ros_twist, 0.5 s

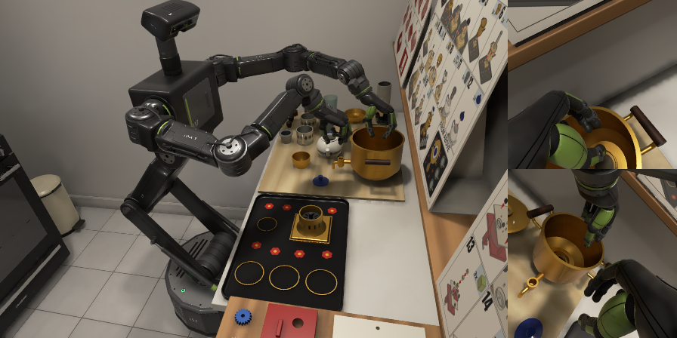R 554 55 209, -2 -1 -100, 94 34 -2, 24, tips 15 27 124, 23 67 125, 6 66 125, -10 40 66, -21 39 60. L 678 147 194, 3 -29 -96, -99 -13 1, 24, tips 15 -28 124, 24 -66 126, 6 -67 125, -10 -40 66, -21 -39 59. Base. Camera 806 -960 827, -40 72 -56, 91 41 -12

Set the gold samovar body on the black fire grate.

right_twist: {linear: {x: 0.074, y: 0.155, z: -0.023}, angular: {x: 0.00, y: 0.00, z: 0.15}}
right_gripper: {position: 0.024}
right_thumb: {thumb_x: 0.000, thumb_y: 0.000, thumb_z: 0.000}
right_index: {index_x: 0.000, index_y: 0.000, index_z: 0.000}
right_middle: {middle_x: 0.000, middle_y: 0.000, middle_z: 0.000}
right_ring: {ring_x: 0.000, ring_y: 0.000, ring_z: 0.000}
right_little: {little_x: 0.000, little_y: 0.000, little_z: 0.000}
left_twist: {linear: {x: 0.124, y: 0.117, z: -0.023}, angular: {x: -0.08, y: -0.02, z: 0.54}}
left_gripper: {position: 0.024}
left_thumb: {thumb_x: 0.000, thumb_y: 0.000, thumb_z: 0.000}
left_index: {index_x: 0.000, index_y: 0.000, index_z: 0.000}
left_middle: {middle_x: 0.000, middle_y: 0.000, middle_z: 0.000}
left_ring: {ring_x: 0.000, ring_y: 0.000, ring_z: 0.000}
left_little: {little_x: 0.000, little_y: 0.000, little_z: 0.000}
cmd_vel: {linear: {x: 0.000, y: 0.000}, angular: {z: 0.000}}
